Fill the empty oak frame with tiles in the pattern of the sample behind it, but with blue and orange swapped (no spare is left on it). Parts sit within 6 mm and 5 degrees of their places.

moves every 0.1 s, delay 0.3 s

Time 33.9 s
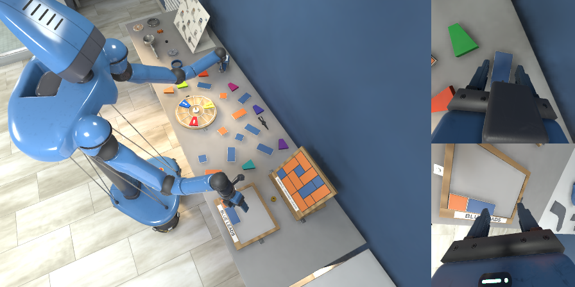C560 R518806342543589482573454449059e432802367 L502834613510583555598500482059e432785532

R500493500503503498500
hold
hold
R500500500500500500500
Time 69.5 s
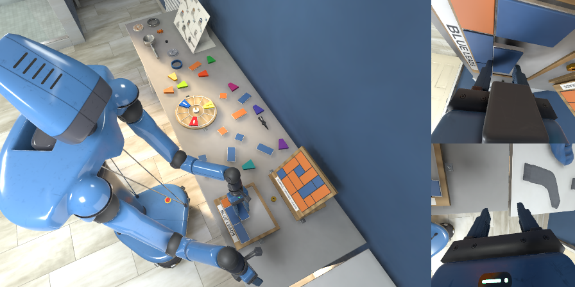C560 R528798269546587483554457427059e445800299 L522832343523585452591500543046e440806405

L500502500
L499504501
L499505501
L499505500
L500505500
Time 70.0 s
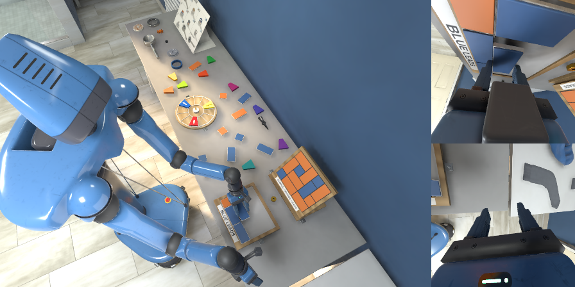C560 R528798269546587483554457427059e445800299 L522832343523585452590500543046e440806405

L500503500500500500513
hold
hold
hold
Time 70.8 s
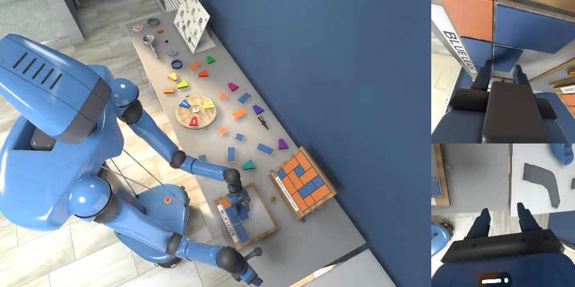C560 R528798269546587483554457427059e445800299 L522835343523585452590500543057e439807405

L500491501
L499482504
L498476518
L496476534500499500500
L495483546500496500500
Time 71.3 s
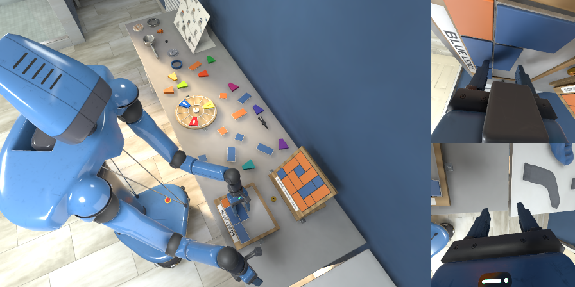C560 R528798269546587483554457427059e445800299 L522833343523585452590500543059e440807405

L495491552500494500500
L495497554500493500500
L495499554501491500500
L495500554501491501500
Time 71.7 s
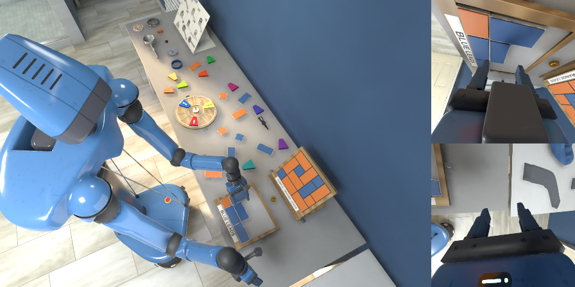C560 R528798269546587483554457427059e445800299 L520824359525585453589499546059e437810413

L495501555500491501500
L496501555500490500500
L495501555500490500500
L495500555500490500500
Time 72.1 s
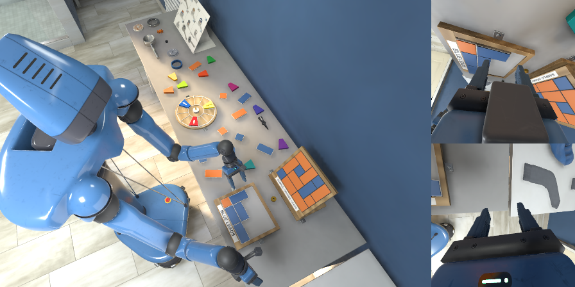C560 R528798269547587483554457427059e445800299 L518823380530585456583499556059e433813420

L495500554501490500500
L495500554501490500500
L496500555500491500500
L495500555500491501500
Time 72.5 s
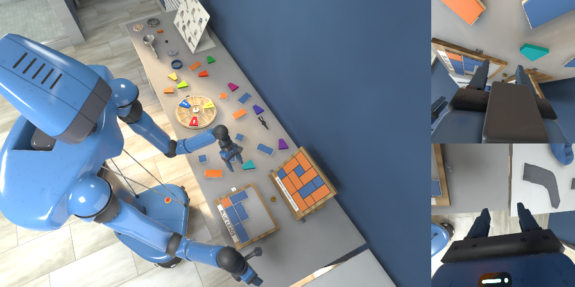C560 R528798269547587483554457427059e445800299 L516823405536584461574500568059e427815427

L495500555501490501500
L495500555501490500500
L495500554500490500500
L495500554500490500500
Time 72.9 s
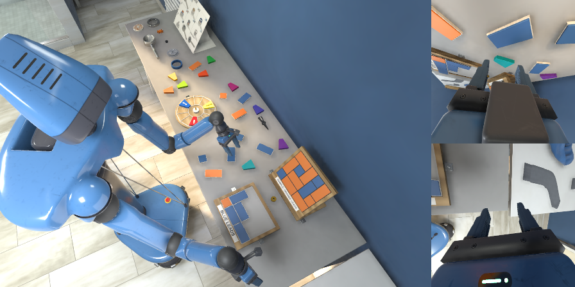C560 R528798269547587483554457427059e445800299 L514823432542585467562500579059e424816435

L495500555501490500500
L495500555501490500500
L495499555500490500500
L495499554500491500500
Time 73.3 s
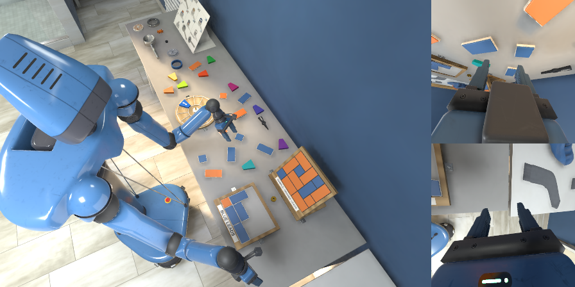C560 R528798269547587483554457427059e445800299 L512823456546585474549500587059e424815442

L495500555501491500500
L495500555501490500500
L494500555501490500500
L494500554500490500500
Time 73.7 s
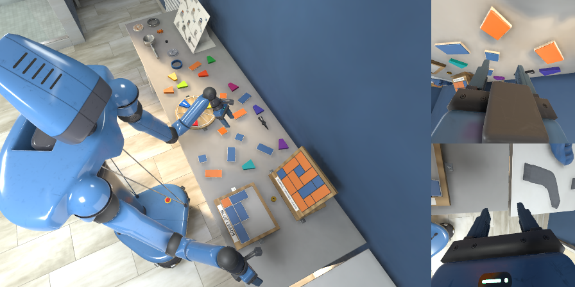C560 R528798269547587483554457427059e445800299 L510823477549585480538500593059e425813448

L495499555500490500500
L494499554501490500500
L494500554501491500500
L495503551500493500500
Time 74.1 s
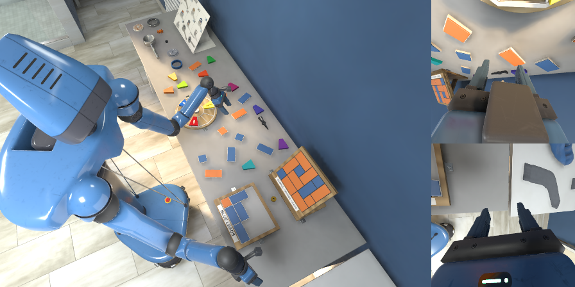C560 R528798269547587483554457427059e445800299 L507823502552585487523500597059e427809458

L495506548500494500500
L495512543501496500500
L496518535
L498520522
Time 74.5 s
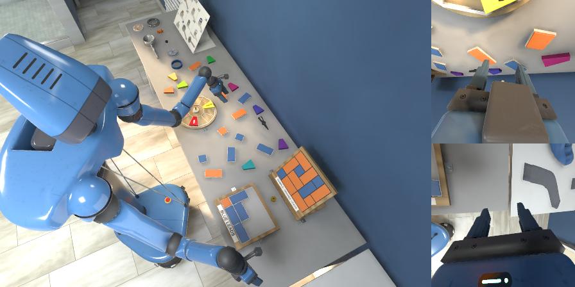C560 R528798269547587483554457427059e445800299 L505824525553585494511500599059e429803470

L499518509
L500510502
hold
hold
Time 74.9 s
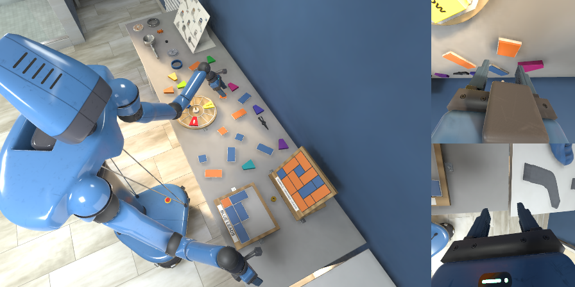C560 R528798269547587483554457427059e445800299 L503832541553585496507500600059e429798478

L500500499
hold
hold
hold
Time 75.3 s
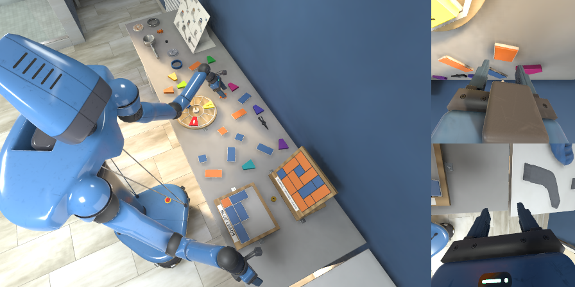C560 R528798269546587483554457427059e445800299 L503834541553585497507500600059e429798478

L500504500
L500508500
L500511500499500501500
L500511500
L500507500
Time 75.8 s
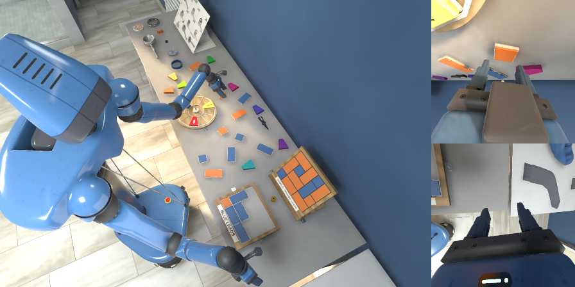C560 R528798269546587483554457427059e445800299 L503834541553585497507499600059e429798478

L500504499
hold
L500500500
L500500500500500499476
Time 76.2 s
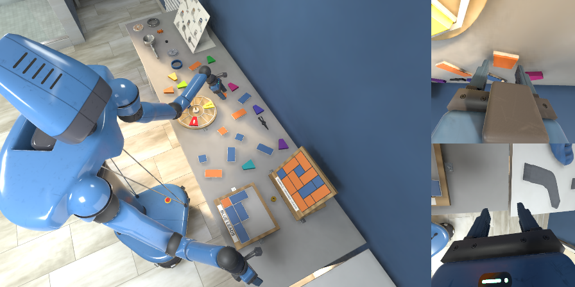C560 R528798269546587483554457427059e445800299 L503839541552585496507500600059e429798477

hold
hold
hold
hold
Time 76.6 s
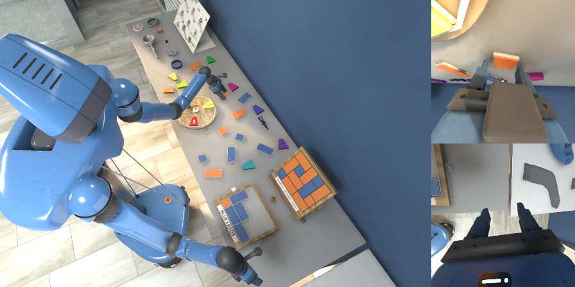C560 R528798269546587483554457427059e445800299 L504839541553585496507501600059e429798477

hold
hold
hold
L500491500
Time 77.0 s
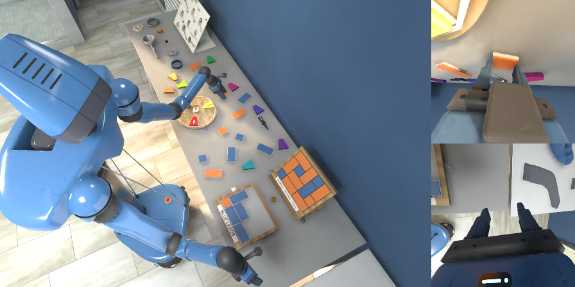C560 R528798269546587483554457427059e445800299 L504839541553585496507501600046e429798477

L500482498
L501472489
L503466477500501500500
L505471464500504500500
L507482453500506500500
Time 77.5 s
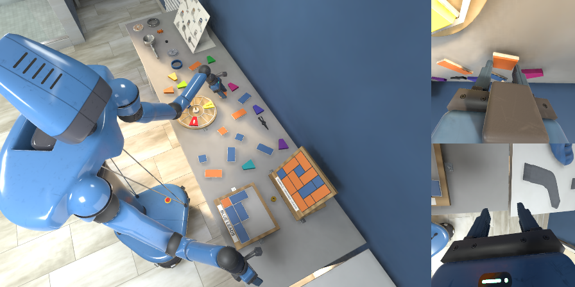C560 R528798269546587483554457427059e445800299 L504836541553585496507500600046e429798477

L508492448500507500500
L508497447499509501500
L508500447499510500500
L508500446499510500500
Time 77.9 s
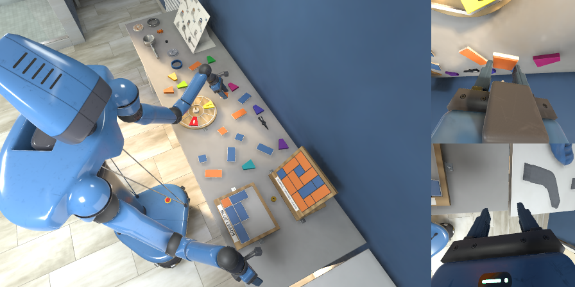C560 R528798269546587483554457427059e445800299 L506824527553585494512499599046e429802471

L508500446499510500500
L508500447499510500500
L508500447500510500500
L508500447500510500500
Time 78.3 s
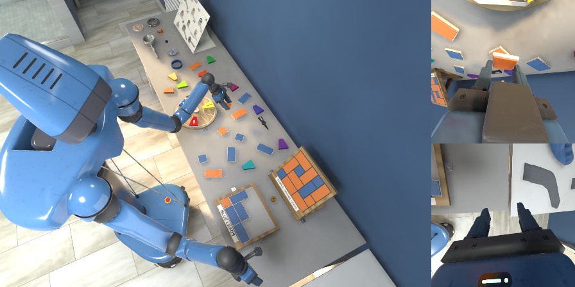C560 R528798269546587483554457427059e445800299 L510823500551585486527500596046e428809457

L507500447499510500500
L507499448499510500500
L507499448500510500500
L507500447500510500500
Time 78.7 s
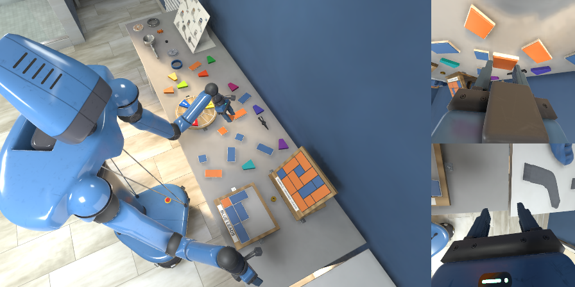C560 R528798269546587483554457427059e445800299 L513823480548585480539500592046e428812450

L507500447499509500500
L508499448499509500500
L507499448499510500500
L507500447499510500500
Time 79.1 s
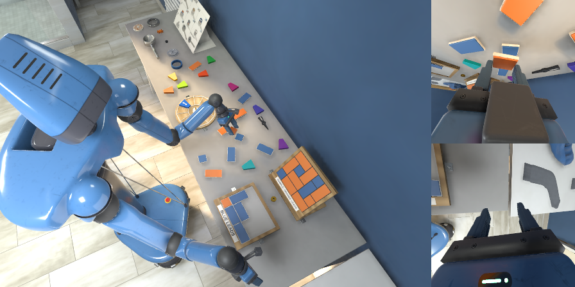C560 R528798269546587483554457427059e445800299 L516823456544585472553500585046e428814442

L507500448500510499500
L507499448500510499500
L507499448499509500500
L507499448499509500500
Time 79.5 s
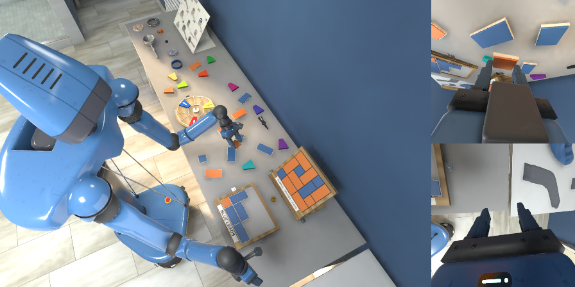C560 R528798269546587483554457427059e445800299 L519823433540585466565501576046e429814436

L507499448500510500500
L507499448500510500500
L507499448500510500500
L507499449499509500500
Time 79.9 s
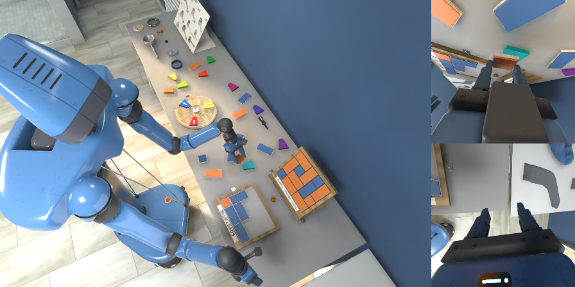C560 R528798269546587483554457427059e445800299 L523823407534585460576500565046e434812427

L507499449499509500500
L506500449500509500500
L506502451500507499500
L506504454499505499500
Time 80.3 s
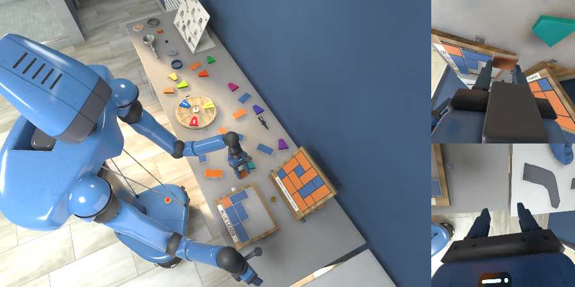C560 R528798269546587483554457427059e445800299 L526823386528585455584501554046e439810422

L506508459499504500500
L505513465
L503515477
L502514490
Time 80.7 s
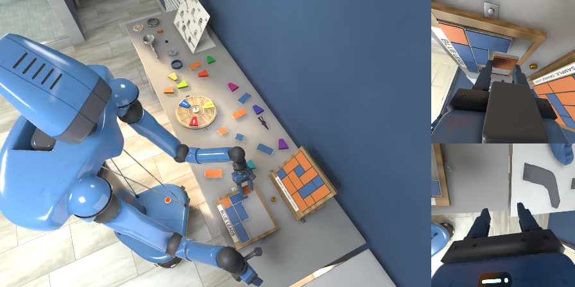C560 R528798269546587483554457427059e445800299 L529825364523585452590501544046e444806413

L501509498
hold
L499500500
hold
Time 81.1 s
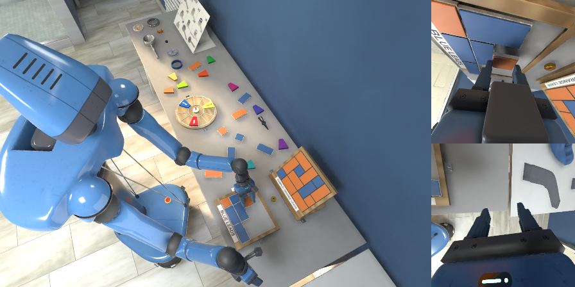C560 R528798269546587483554457427059e445800299 L530831353522585452590501543046e446804408

hold
hold
hold
L499502501500501500500
L499504501
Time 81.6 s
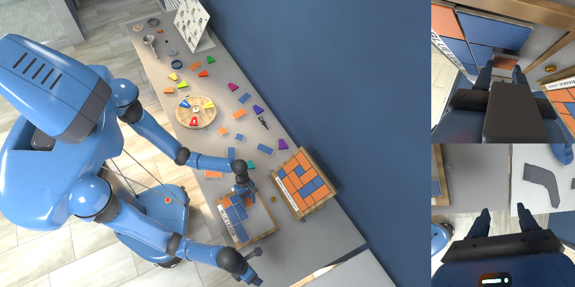C560 R528798269546587483554457427059e445800299 L530832353522585452590501543046e445804409

L499505501
L499506500
L499505500
L500503500501500500513
hold
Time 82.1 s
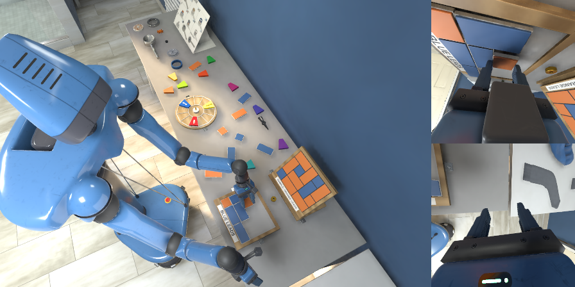C560 R528798269546587483554457427059e445800299 L530834353522585452591501542046e445804409

hold
hold
hold
hold
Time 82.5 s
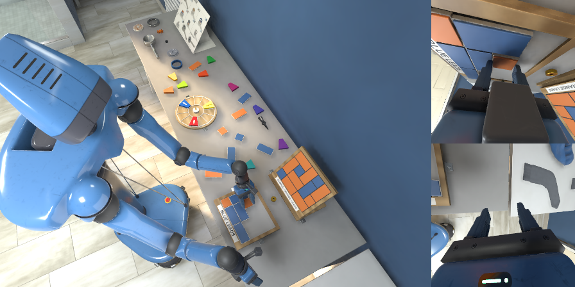C560 R528798269546587483554457427059e445800299 L530835353522585452591501542047e445804409

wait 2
L499491501
L501482503
L507476516499498499500
L512475532499496500500
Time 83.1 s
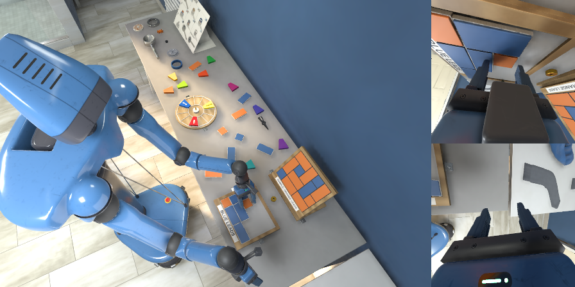C560 R528798269546587483554457427059e445800299 L530835353522585452591501542059e445804409

L516482544500492500500
L519491549500489500500
L520497551500488500500
L521499551500488500500
